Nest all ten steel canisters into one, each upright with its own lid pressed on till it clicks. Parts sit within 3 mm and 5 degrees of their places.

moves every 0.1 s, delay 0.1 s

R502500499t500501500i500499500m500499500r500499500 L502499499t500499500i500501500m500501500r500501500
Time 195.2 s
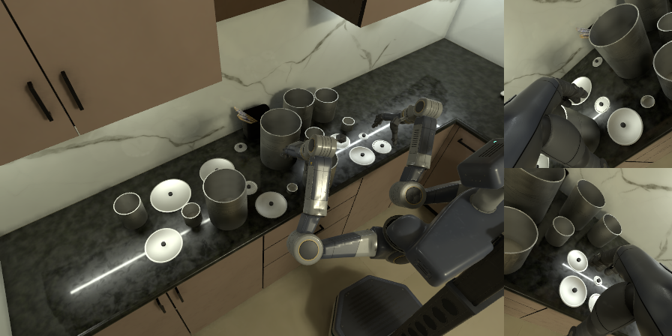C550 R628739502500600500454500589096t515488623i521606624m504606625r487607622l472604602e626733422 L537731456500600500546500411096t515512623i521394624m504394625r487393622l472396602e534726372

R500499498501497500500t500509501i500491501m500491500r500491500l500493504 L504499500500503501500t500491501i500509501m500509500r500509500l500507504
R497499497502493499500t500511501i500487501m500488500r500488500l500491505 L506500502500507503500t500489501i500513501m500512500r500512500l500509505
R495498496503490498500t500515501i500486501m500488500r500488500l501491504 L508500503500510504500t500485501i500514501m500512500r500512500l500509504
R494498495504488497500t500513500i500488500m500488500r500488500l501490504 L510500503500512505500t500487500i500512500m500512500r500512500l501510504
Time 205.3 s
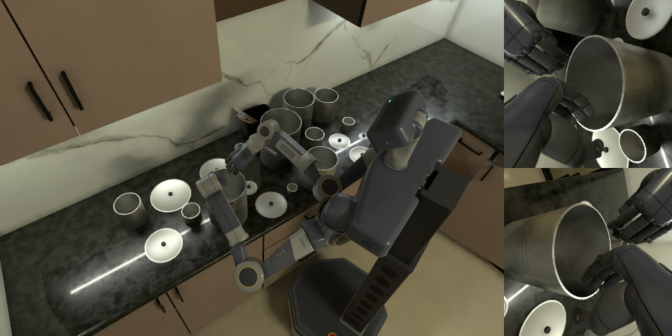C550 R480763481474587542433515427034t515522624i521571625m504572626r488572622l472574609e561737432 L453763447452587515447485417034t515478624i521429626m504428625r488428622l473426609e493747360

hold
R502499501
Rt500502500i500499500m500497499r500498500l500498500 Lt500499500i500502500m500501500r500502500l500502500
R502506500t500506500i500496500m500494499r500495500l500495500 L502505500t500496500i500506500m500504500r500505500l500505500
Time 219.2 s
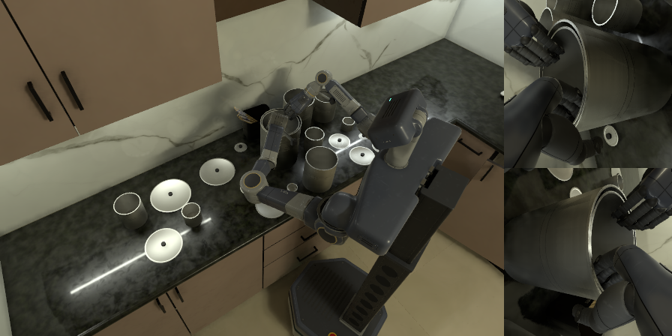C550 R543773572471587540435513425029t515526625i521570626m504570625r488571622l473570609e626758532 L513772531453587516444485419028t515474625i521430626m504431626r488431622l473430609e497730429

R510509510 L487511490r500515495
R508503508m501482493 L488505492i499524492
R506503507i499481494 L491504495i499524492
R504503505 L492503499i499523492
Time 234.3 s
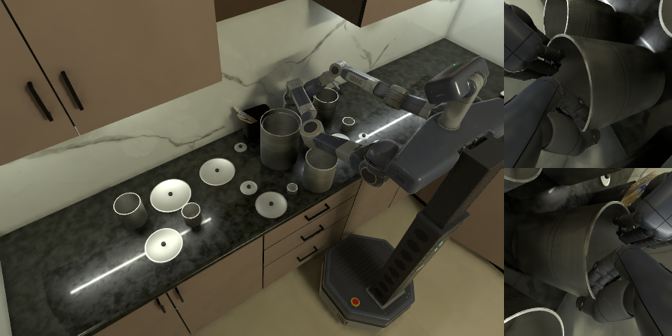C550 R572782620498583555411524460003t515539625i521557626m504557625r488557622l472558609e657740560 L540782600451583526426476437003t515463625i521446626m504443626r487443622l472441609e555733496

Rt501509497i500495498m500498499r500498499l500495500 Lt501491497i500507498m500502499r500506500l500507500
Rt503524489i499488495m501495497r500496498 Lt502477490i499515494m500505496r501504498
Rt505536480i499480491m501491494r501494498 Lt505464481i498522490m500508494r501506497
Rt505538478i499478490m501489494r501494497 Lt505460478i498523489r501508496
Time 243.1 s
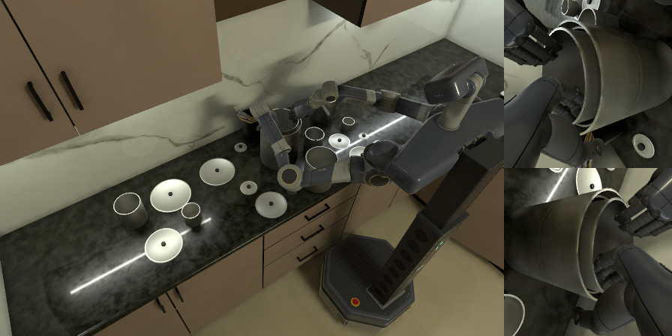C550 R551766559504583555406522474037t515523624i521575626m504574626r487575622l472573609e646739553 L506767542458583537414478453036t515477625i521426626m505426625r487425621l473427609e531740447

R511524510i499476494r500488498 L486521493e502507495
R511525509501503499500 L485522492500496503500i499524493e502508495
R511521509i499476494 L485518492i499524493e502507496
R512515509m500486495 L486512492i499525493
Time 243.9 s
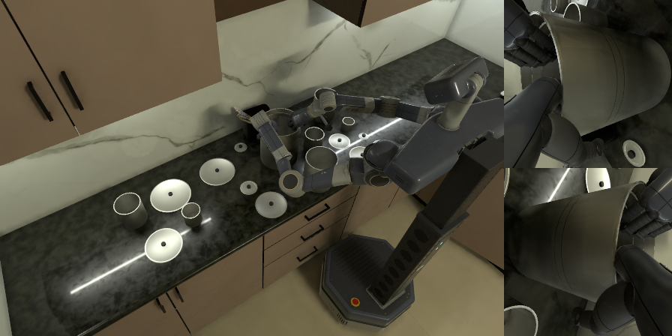C550 R551779559503583555406521474034t515523624i521572625m504572625r487572621l472573609e648746552 L507779542458583537415478453034t515477625i520428626m504428625r487427621l473427609e533747445

R502502505m501489496r500492498 L495500497m500510497r501508499
R502501504m501491497r500495499 L495499497m500508497r501505499
R504500505501502498500i499483494m500494498r500498500 L495498496i499519493m500505498
Ri499485495m500496499r500500501 Li499517494m500502499r500501500
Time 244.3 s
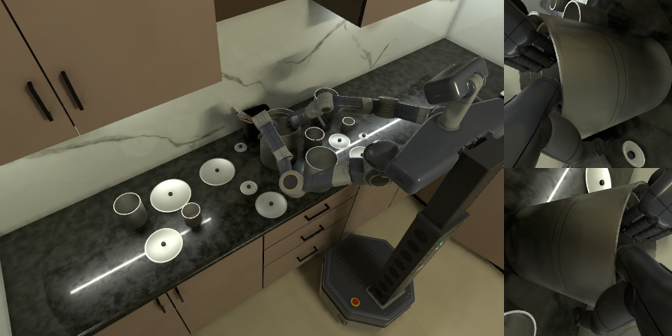C550 R549780558505583555406522475028t515523624i521566624m505566623r488567620l472573609e646745550 L508780542457583536416477452027t515477625i521435624m504434624r488433620l473427609e533747445

Ri499487496m500498499r500501500 Li499515495m501500500r500498501
Ri500488496m500499500r500502500 Lm500499500r499497501
R506500503i500489497m500501500r500504500l500501500 L495498497t500501500i500513496m500497501r499496501
R503500501i500490497m500502500r500504501e499495501 L498498498500499501500i500512496m500496501r499495500
R500499500500500500500i499491497m500502500r500504501 L501497499500500500500i500511496m500496501
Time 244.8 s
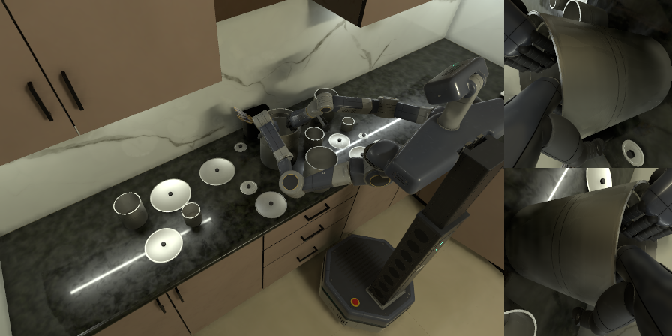C550 R549780558505583556406522476029t515523624i521567625m504568624r488570621l472573609e645745550 L507780542456582536416477451029t515477625i521434624m504432624r488430622l473427609e533748445

R499498498i499492498m500504501r500501501 L503496499i499510497m500497501r500499500
R500493498i499494498 L504492500500500500500i499507498m500499501
R501484499i500497499m500502501 L502484499i499503499
R502475499i500499500 L501474499i499500500
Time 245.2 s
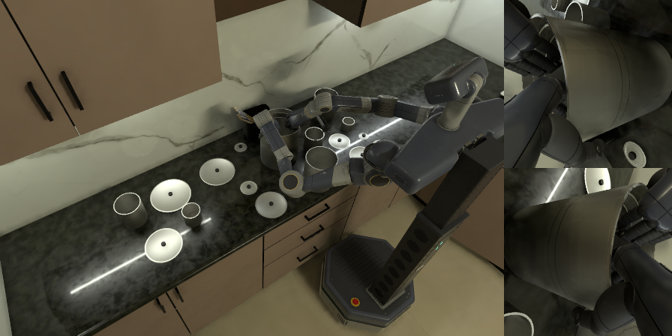C550 R547778558505583556406522476030t515523624i521563624m504571625r488572622l472574609e644744550 L508778543457583536416477451029t515478625i521440623m504428625r487427621l473427609e533747445

R502465499i500501501 L501464499i500498501e494480504
R502459499i500503501 L502459499i500497501e493476506
R502461499i500506501 L502461500i501492502e495478507
R501467500i500506501 L502467500i500492502e496480507
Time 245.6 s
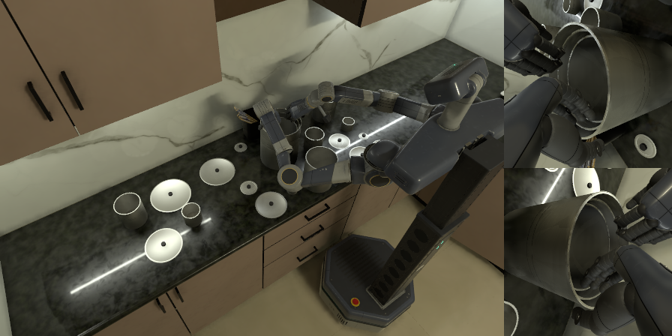C550 R548763558505583556406522476031t515523624i521565624m504572625r488572622l472574609e642737550 L508763542457583536416477451030t515478625i521437624m504428625r487428622l473427609e531740446

R501477500i500505501 L502476500i500493501
R501486499 L501486500
hold
L502498499
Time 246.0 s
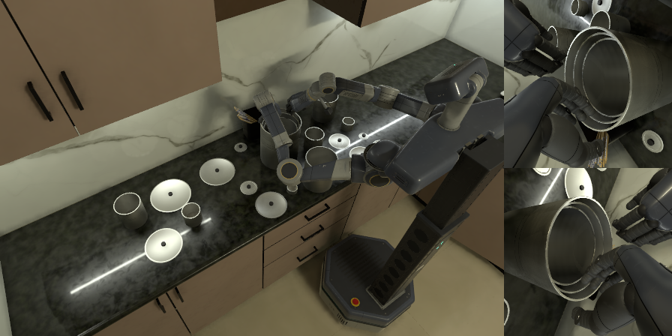C550 R547754558505583556406522476034t515523624i521571625m504572625r488572622l472574609e640731550 L508754542457583536416477451034t515478625i521429625m504428625r487428622l473427609e530734448

R502499500 L502499499
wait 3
R502499500 L502499501
hold
R502499500
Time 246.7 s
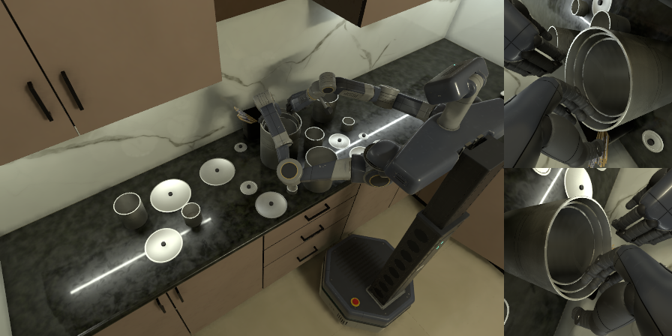C550 R548754558505583556406522476034t515523624i521571626m504572625r488572622l472574609e640731550 L508754543457583536416477451034t515478625i521428625m504428625r487428622l473427609e530733448

hold
hold
R502508498 L502508497
R502519496 L502519496
R502531497 L502530497
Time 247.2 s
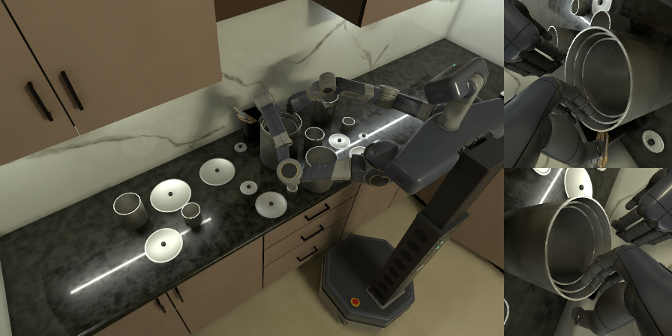C550 R548756558505583556406522476034t515523624i521571626m504572625r488572622l472574609e641732550 L509755542457583536416477451034t515478625i521428625m504428625r487428622l473427609e530734447

R502538498 L502537498
R502538499 L502538499e505519496
R502534499 L502534499
R502524499 L502524499
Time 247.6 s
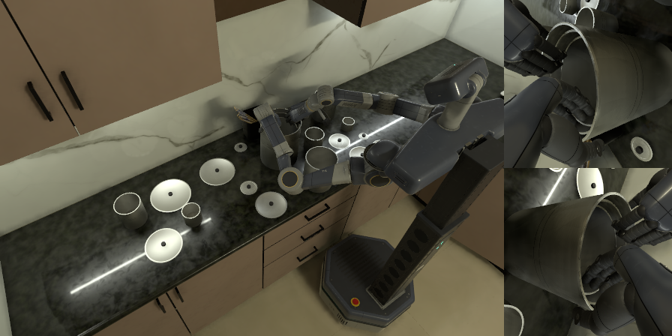C550 R548771557505583556406523476034t515523624i521571626m504572625r488572622l472574609e643740550 L509771542457583536416477451034t515478625i521428625m504428625r487428622l473427609e532743445

R503515500 L501514498
R507507502e505502504 L496506497
R511501503 L492501496
R510498503 L494499497
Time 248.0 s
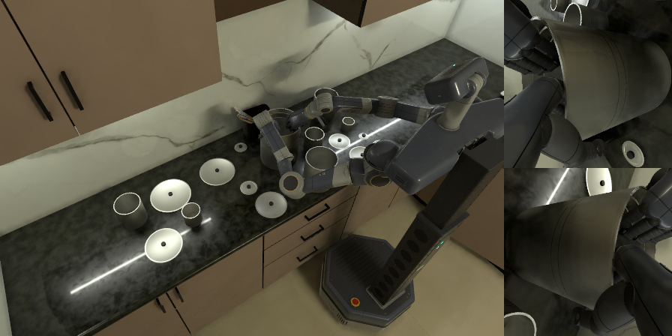C550 R549779557506583556406523476034t515523624i521571626m504572625r488572622l472574609e645744550 L508779541457583536416477451034t515478625i521428625m504428625r487428622l473427609e533747444

R507499502 L497498498
Ri500496499 Li500502500r500502500
R504500502m499497500r500497499 L498499498i500503500m500503499
Ri500494499r500496499 Li500504500r500504500
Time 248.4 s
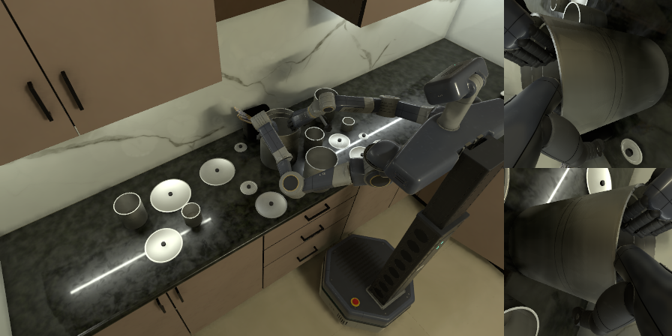C550 R551779558504583556406522475037t515523624i521575626m504574625r488575622l472574609e647745551 L506779540457583536415478452037t515478625i521426626m504426626r487425622l473427609e533747444

Rm500496500r500495499 Li500505500r500504499
Ri500493499 Lm499504499r500505499
R504500503i500492499m500495499r500495499 L498499500i501506499m499505499
R504500504r500494499 L498499501
R504500505i500492499m500495499 L498499501i500506499m500505499r501505499
R504500506i500492499 L497499500
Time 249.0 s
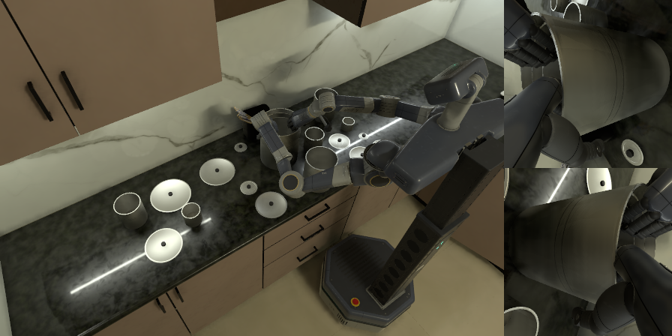C550 R550779558504583555406522475035t515522624i521574626m504572626r487573622l472574609e647745551 L506779541458583536415478452035t515478625i522427626m503428626r487427622l473427609e533747445

Ri500492499r500495499 Li500506499
Ri500491498m500496499 L497499499r500505499
R503499502 L499499499
R501499501m500496499 L501498499500499500500
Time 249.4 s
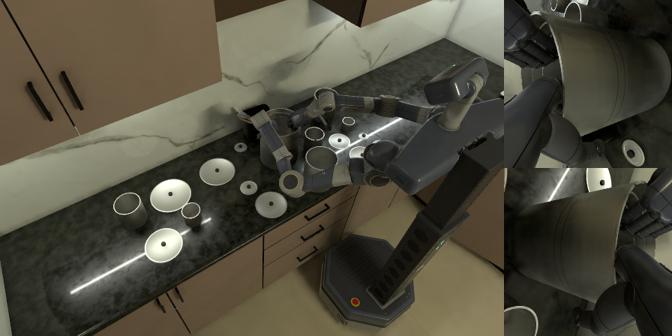C550 R550779559504583555406522475034t515522624i521573626m504572625r487572622l472574609e647745551 L507779542458583537415478452035t515478625i522428626m504428626r488427622l473427609e533747445

R500498500 L502497500500500500500i499506499m501504499r500505499
R500495500500500500500 L503495500
R501487500 L502487499m501503499
R502478500r501499500 L501478499i500503499r500501500
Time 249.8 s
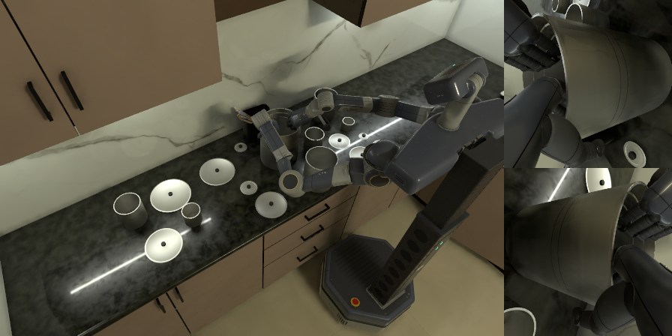C550 R549778558505583555406522475031t515522624i521569625m504569625r487569621l472574609e646744551 L507778542458583537415478452032t515478625i521431625m504431625r488431621l473427609e533747445

R502468499i500496500m500501500r500501500 L501467499i500502499m500501499r500498501e494480504
R502461499i500497500m500502500r500503501 L501460499m500499500r500496501
R502460499i500502501m500503501r500503501 L502460499i500498500m499497501
R501465499i500505501 L503465500i500496501m499497501
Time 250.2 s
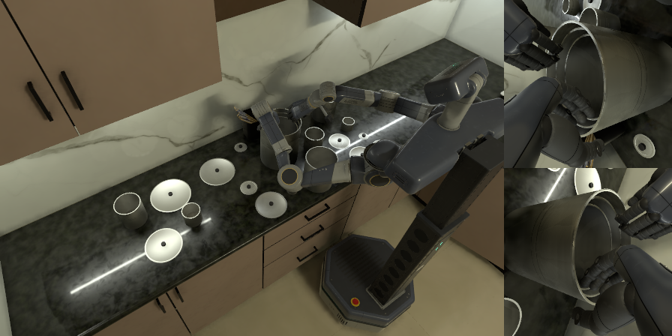C550 R549764558505583555406522475030t515523624i521565625m504570625r487570621l472574609e644738551 L507763542458583537415478452030t515478625i521433624m505431624r488429622l473427609e531740446

R501475500i500505501r500501500 L502474501
R501484500 L501484500m500499500
R501492500i500502500 L501491500
R502497499
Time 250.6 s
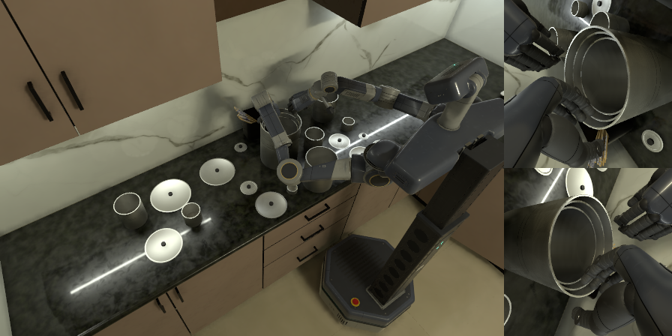C550 R549754558505583555406522475033t515523624i521571626m504571626r488571622l472574609e642732551 L507754542458583537415478452033t515478625i521429625m504429625r488428622l473427609e530734448

hold
R502499500
Li500499500
Lt500504501i500494502m500498501r500501500
Lt499514502i501483503m500489502r500513493l501506499
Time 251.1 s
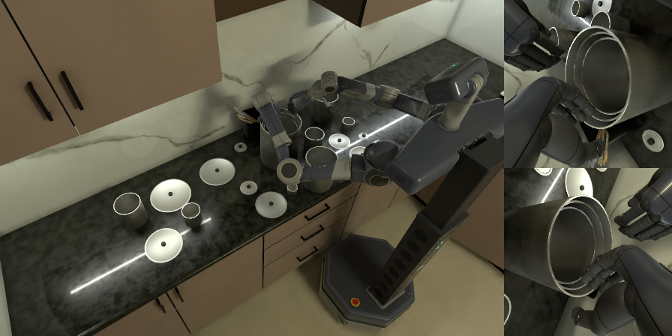C550 R549754558505583555406522475034t515523624i521572626m504571626r488572622l472574609e642732551 L507753542458583536415478452034t515478625i521429625m504429625r488428622l473427609e530734448

Lt500526500i502476501m501477502r501527477l504524489
Lt500529498i503473497m502470500r502530457l507534469
Lt500522496i502481496m502475498r502517454l505527455
Lt500512497r501506471
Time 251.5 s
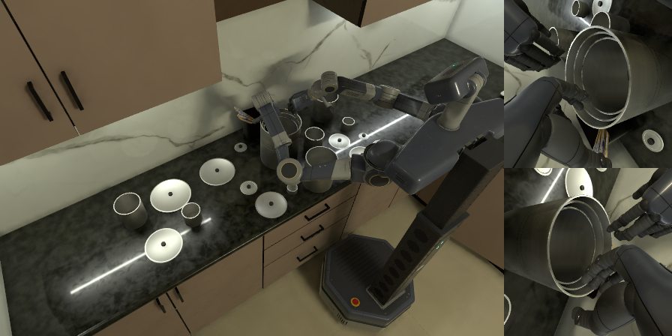C550 R549754558505583555406522475034t515523624i521572626m504571626r488572622l472574609e642732551 L507753542458583536415478452088t515505625i523401626m505403627r489459589l478457590e530734448

Lr500500487l500500480
Lt500501500r500500495l500498495
Ll500499497
hold
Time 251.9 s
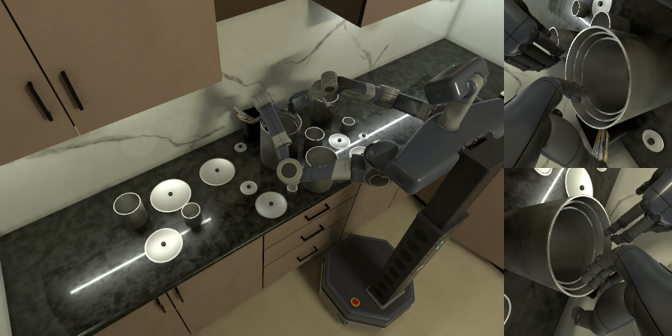C550 R549754558505583555406522475034t515523624i521572626m504571626r488572622l472574609e642732551 L507753542458583537415478452096t515513623i524394624m506394625r490460567l479461561e530734448

R508499501500502501500 L507498497500498499500t500491501i500509501m500505500
R518498503499504502500e512503510 L516496492500494498500t500495501e499501490
R531496506497507503500 L526494487499490496500t500494501m500505500
R542495509496511503500 L535493484498487494500t500497500i500501500m500505500
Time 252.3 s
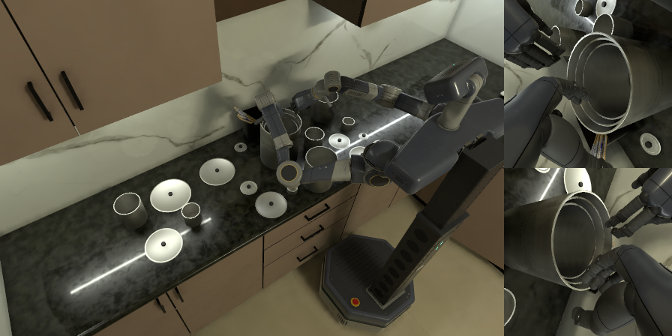C550 R554753559506584554404520479034t515523624i521572626m504571626r488572622l472574609e644733553 L511753540457584533418480447091t515506624i524403625m506398625r490460566l479461560e530734446

R549495511495513504500 L539493482498485494500t500492501i500503500m500503500l500500499
R551495512495513504500 L538495482498484493500t500498500i500499500m500503500e500502484
R551495512495513504500e537512515 L537497482498484493500i500499500
R551495512495514504500 L535499483498484493500
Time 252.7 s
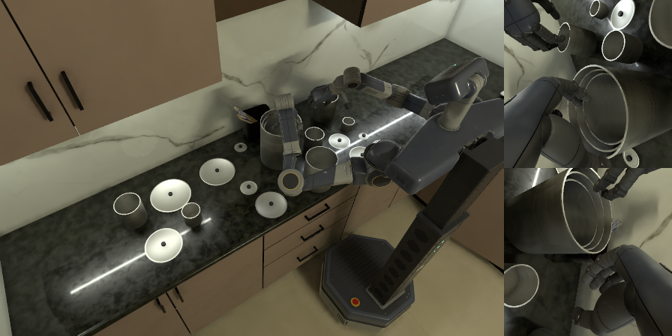C550 R575752564509588547401513496034t515523624i521572626m504571626r488572622l472574609e659739561 L528751532460589521431485430083t515501625i524404625m506402625r490460566l478461559e530736438

R551495512495514504500 L534501484498484492500l501500500
R551495512495513503500 L532503485498484492500t500501500
R552495512495513503500 L530504486498483493500
R552495512495514504500 L526505487498483493500
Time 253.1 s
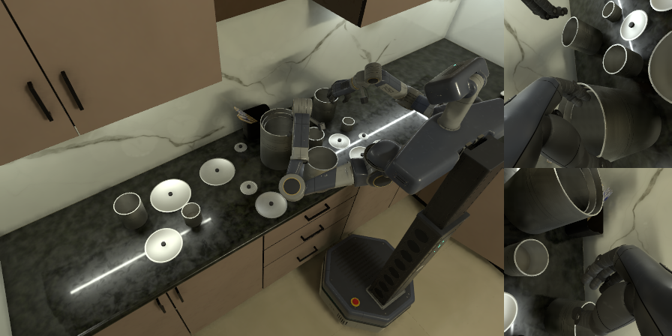C550 R597750569512592538401507515034t515523624i521572626m504571626r488572622l472574609e675745565 L542752524466593510449490415086t515503624i524402625m506402625r490460566l479461559e530737433

R552495512495514504500e537509501 L524506489498484492500
R551495512495513504500e546497503 L522508489498484492500
R551495513495513504500e554489502 L522510489497484493500
R552495512495513504500e556488497 L522512489497484493500
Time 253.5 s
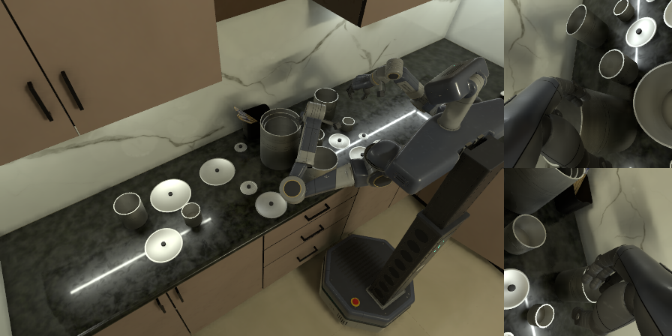C550 R620748575512595528406501535034t515523624i521572626m504571626r488572622l472574609e693749566 L552755519475597499471492405086t515504624i524402625m506402625r490460566l479461559e531739432

R552495511495513504500e555489492 L524515488498484493500
R551495511495513504500e550493487 L526517486498483493500
R551495512495513504500e548495482 L524516487498483493500
R551495512495514504500e545497479 L518513491498484493500
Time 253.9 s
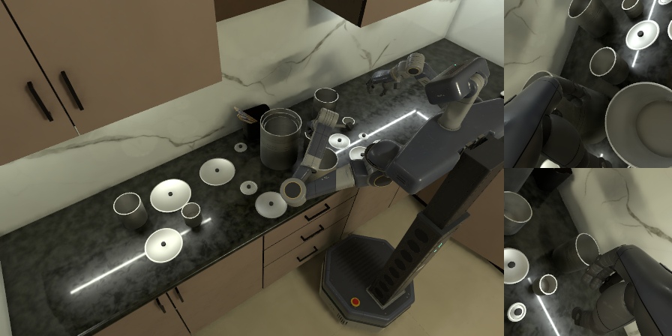C550 R643746580510598519415499553034t515523624i521572626m504571626r488572622l472574609e718745562 L564763513487599491495490401086t515504624i524402625m506402625r490460566l479461559e532742431

R551495511495514504500e538501477 L515515492498485493500e502507501
R550495511495513504500e538498473 L516522491498486493500e504512498
R551496511495513504500e534498472 L513525492499488495500
R551495511495513504500e526503474 L507521495499492497500
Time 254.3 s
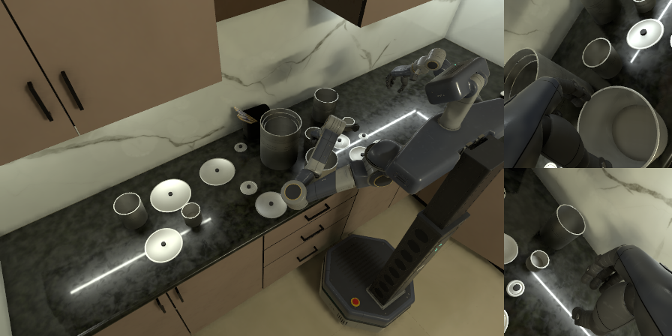C550 R665744585507599509428498570034t515523624i521572626m504571626r488572622l472574609e737744552 L571771510500599487516487402086t515504624i524402625m506402625r490460566l479461559e533746431

R549495511495512504500e521504476 L502513498
R545496510496511503500e523495475 L500505500500499499500
R537497508497510502500e520493479
R525497505498507502500e511497487
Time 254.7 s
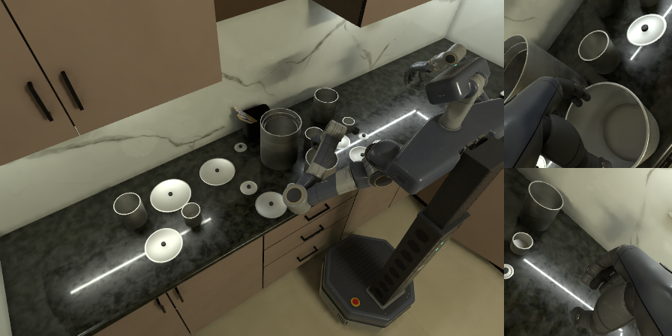C550 R686743590502600502442500582034t515523624i521572626m504571626r488572622l472574609e748745540 L572776509503599486521486403086t515504624i524402625m506402625r490460566l479461559e535750430

R514498502499504501500 L500500498
hold
hold
hold
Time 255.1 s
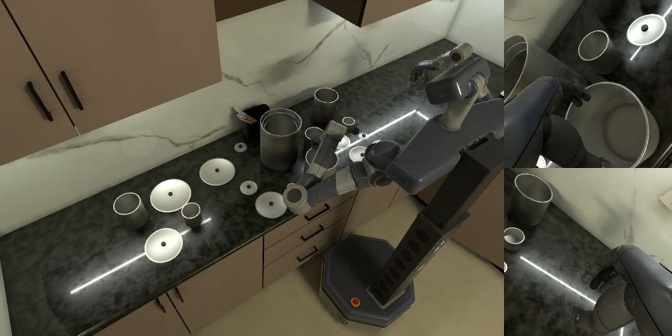C550 R691742591500600500446500584034t515523624i521572626m504571626r488572622l472574609e751744536 L572776509503599486521486403086t515504624i524402625m506402625r490460566l479461559e535750430

hold
hold
R499500497 L499500498
hold
hold
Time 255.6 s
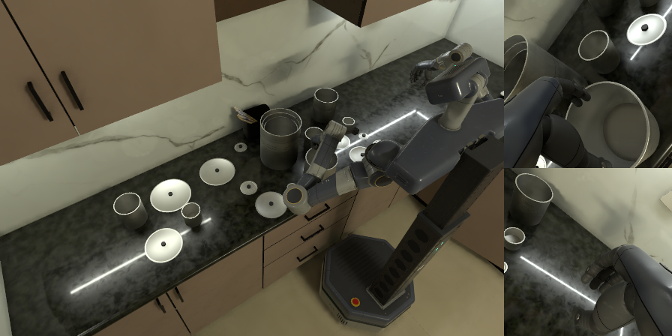C550 R691742591500600500446500584034t515523624i521572626m504571626r488572622l472574609e751744536 L572776509503599486521486403086t515504624i524402625m506402625r490460566l479461559e535750429

R500499499
hold
L500500499
L500508499
L500518499
L500525499
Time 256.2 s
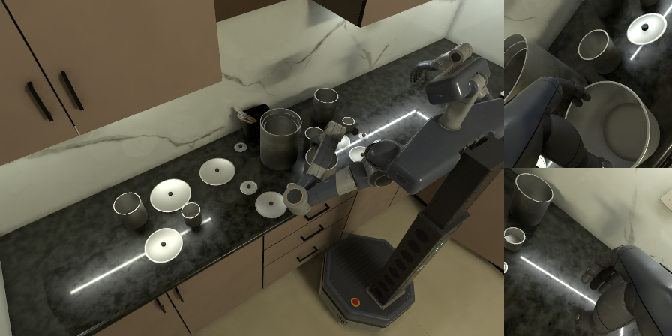C550 R691742591500600500446500584034t515523624i521572626m504571626r488572622l472574609e751744536 L572778509503599486521486403086t515504624i524402625m506402625r490460566l479461559e536751429

L500528499
L500523499
L500514499e504504495
L500506499
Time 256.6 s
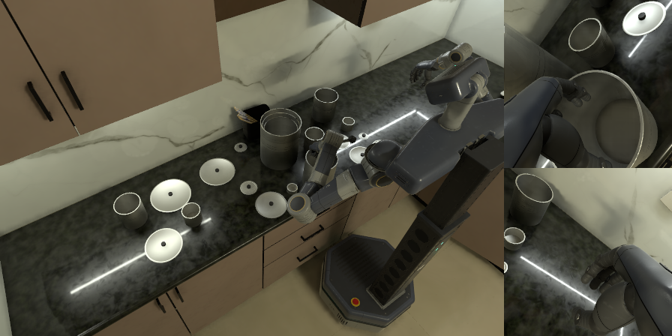C550 R690742591500600500446500584034t515523624i521572626m504571626r488572622l472574609e751744536 L572789509503599486521486403086t515504624i524402625m506402625r490460566l479461559e540758424

L500502499
hold
hold
Lt500506499i497502501m500495500
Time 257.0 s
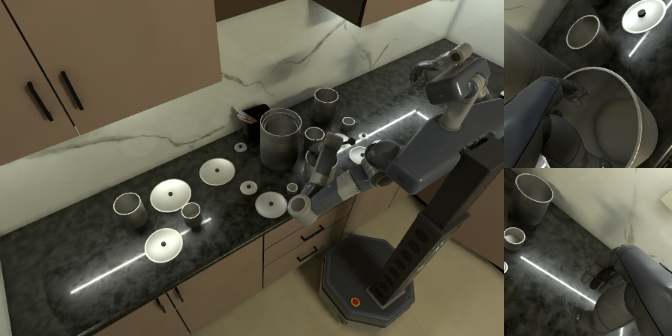C550 R691742591500600500446500584034t515523624i521572626m504571626r488572622l472574609e751744536 L572791509503599486521486403086t515504624i524402625m506402625r490460566l479461559e540758423

Lt501517496i499484495m501484498
Lt502521493i500484495m501483497
Lt504521492i501484494m501483496
Lt508523491i502485493m501483496
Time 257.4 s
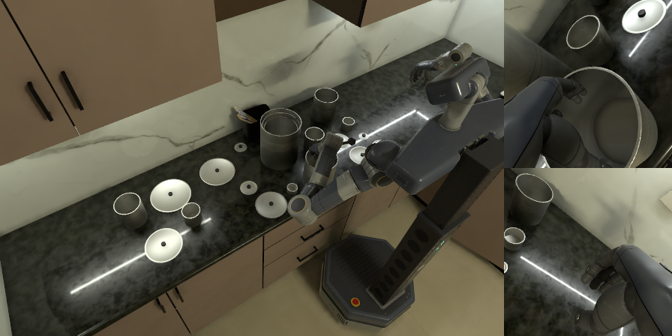C550 R690742591500600500446500584034t515523624i521572626m504571626r488572622l472574609e751744536 L572791509503599487521486403096t515508624i523389621m507396626r490460566l479461559e540758423

Lt513525488i501486492
L501499499t516526487i501487492m500483495
Lt515527486i501491494m498483494
Lt506529486i501494496m497483494
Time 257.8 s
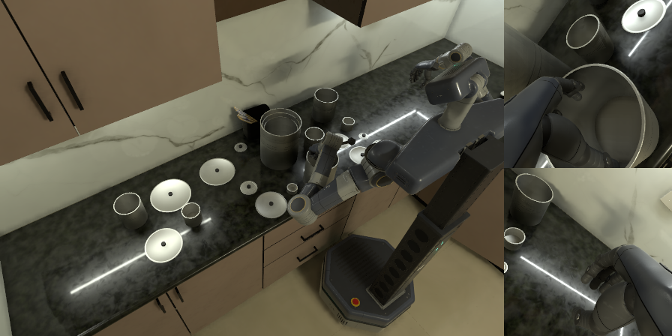C550 R690742591500600500446500584034t515523624i521572626m504571626r488572622l472574609e751744536 L572791509503599486521486403096t526506625i523382619m508390626r490460566l479461559e540758424

Lt499530486m495483494
hold
Lt497528487m498483493
Lt500528486m498483493
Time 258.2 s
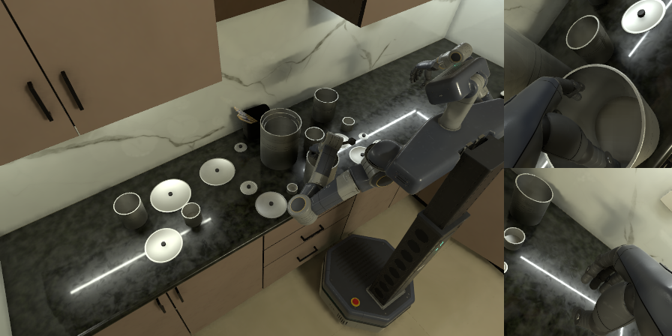C550 R691742591500600500446500584034t515523624i521572626m504571626r488572622l472574609e751744536 L572791509503599486521486403096t524507625i523383619m507389627r490460566l479461559e540758424

Lt502529486
Lt504529485i501494496m497483493
L499498499t503529485m496483493
hold
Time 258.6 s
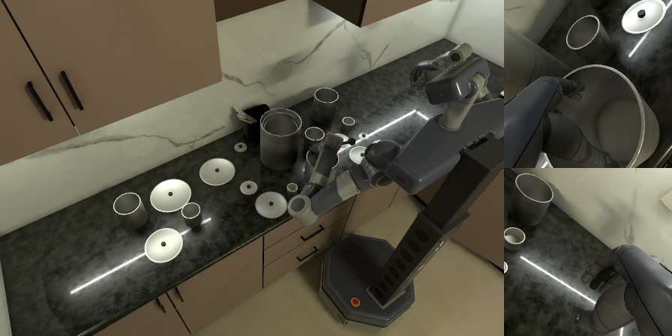C550 R690742591500600500446500584034t515523624i521572626m504571626r488572622l472574609e751744536 L572791509503599487521486403096t523507625i523384619m507389628r490460566l479461559e540758423

L500499499
hold
hold
L500489499
L500478499
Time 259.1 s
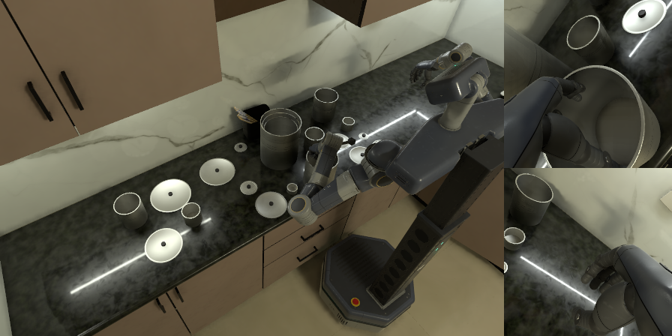C550 R690742591500600500446500584034t515523624i521572626m504571626r488572622l472574609e751744536 L572790509503599486521486403096t523508624i523385620m507390628r490460566l479461559e540758423

L500468499
L500459499
L501452499e484472521
L501449499e484467522
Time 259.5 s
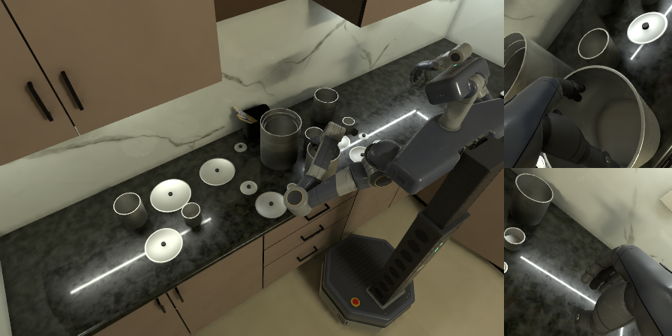C550 R690742591500600500446500584034t515523624i521572626m504571626r488572622l472574609e751744536 L571775509503599486521486403096t523508624i523385620m506390628r490460566l479461559e536752429

L500448499e487466521
L499448500e488457516
L498448501e490449511
L496448503e494446506
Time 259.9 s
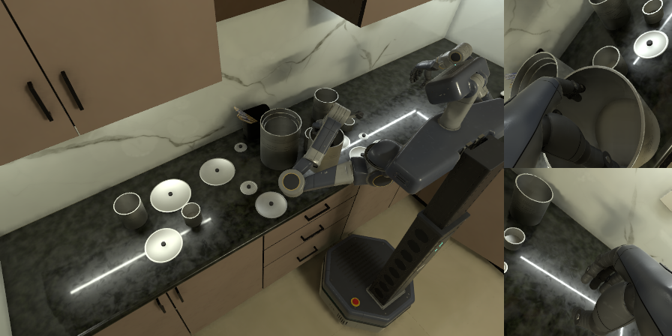C550 R690742591500600500446500584034t515523624i521572626m504571626r488572622l472574609e751744536 L571753509503599486521486403096t523508624i523385620m506390628r490460566l479461559e530736437

Re499499501 L493449505e498450503
L490451507500499500500e501455502
L486453512500498500500e502470513
L481455517501497500500e502487525
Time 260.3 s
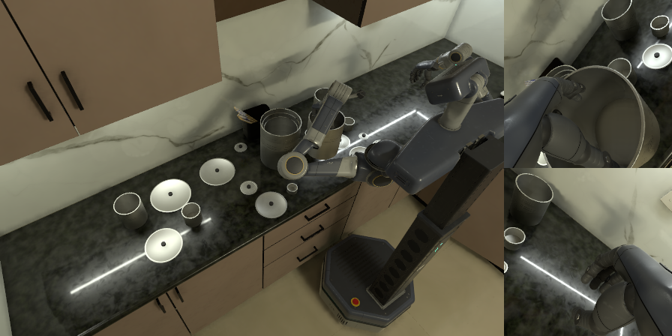C550 R690742591500600500446500584034t515523624i521572626m504571626r488572622l472574609e751744536 L568731512503599486522486403096t523508624i523385620m506390628r490460566l479461559e528714439

L475464522500496500500e502496530
L470473526500495500500e503494524
L466483529500495501500
L464491530500495501500
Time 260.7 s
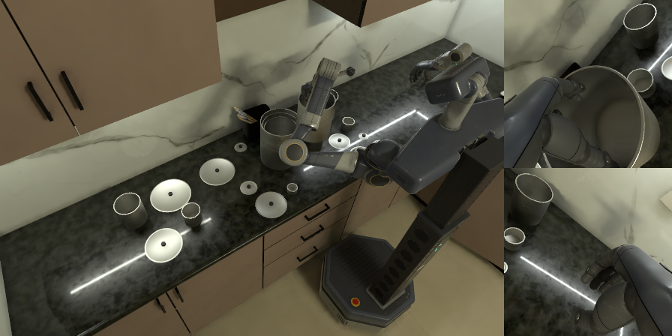C550 R690743591500600500446500584034t515523624i521572626m504571626r488572622l472574609e751744536 L556716524504599486528485405096t523508624i523385620m506390628r490460566l479461559e530709450

L463499531501496501500
L463506532501496501500e503496510
L464511531501496501500e503497510
L466512529501496501500e504500514
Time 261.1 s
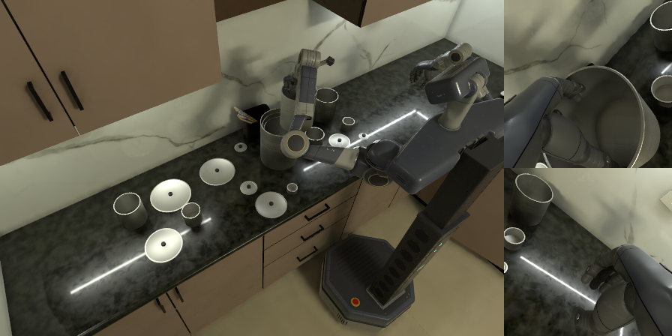C550 R690742591500600500446500584034t515523624i521572626m504571626r488572622l472574609e751744536 L540717538505599486534485407096t523508624i523385620m506390628r490460566l479461559e531707457

L472513524e504503515
L478511519501498501500e503504512
L485507512
L490504506
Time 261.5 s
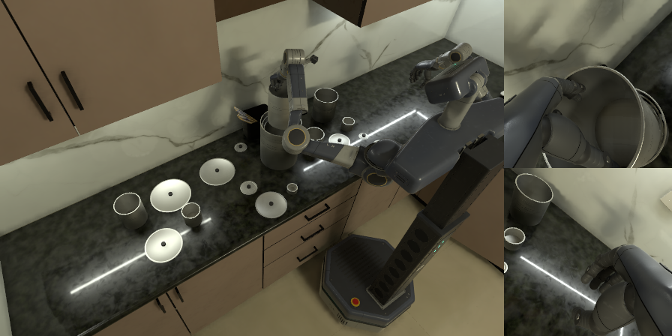C550 R690742591500600500446500584034t515523624i521572626m504571626r488572622l472574609e751744536 L528723549505599487537485408096t523508624i523385620m506390628r490460566l479461559e533707463

L496501502
hold
L501498499
hold
